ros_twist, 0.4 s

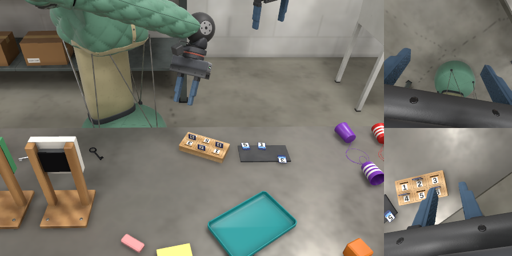R 793 -110 139, 27 -46 -85, -86 -50 0, 34. L 750 263 280, 0 0 -100, 0 -100 0, 110. Camera 1447 -564 681, -62 46 -63, 59 81 1

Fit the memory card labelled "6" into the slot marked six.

right_twist: {linear: {x: -0.009, y: -0.004, z: 0.011}, angular: {x: 0.05, y: 0.03, z: 0.00}}
right_gripper: {position: 0.034}
left_twist: {linear: {x: 0.001, y: -0.002, z: 0.000}, angular: {x: 0.00, y: 0.00, z: 0.00}}
left_gripper: {position: 0.110}
